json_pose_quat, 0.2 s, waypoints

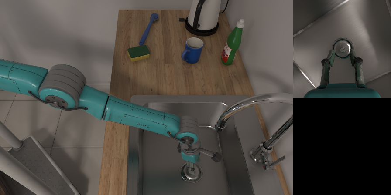R 796 -721 811, 7 -28 -96, -95 -30 1, 43. Camera 434 -804 1683, 43 41 -81, 70 -71 1
{"arm": {"position": [0.796, -0.721, 0.811], "rotation": [0.092, 0.800, -0.582, 0.114], "gripper": 0.043}}

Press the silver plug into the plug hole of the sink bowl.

{"arm": {"position": [0.796, -0.719, 0.820], "rotation": [0.090, 0.800, -0.583, 0.106]}}
